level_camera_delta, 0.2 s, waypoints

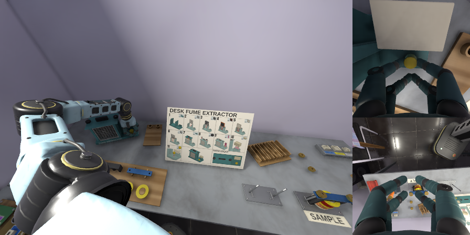R 625 303 -67, 0 100 0, -98 0 20, 15, tips 19 -16 131, 19 16 131, -19 16 131, -19 -15 131. L -288 583 503, -3 100 0, 95 2 32, 17, tips 19 15 129, 19 -18 130, -19 -3 131, -19 6 131. Base. Head 36 42. Camera 626, 0 67 74, 100 0 0

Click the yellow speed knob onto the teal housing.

R500500501500500500501t500500500i500501500m500500500r500499500 L500510499499500500485t500467479i500550456m500546449r500453448 B500500500
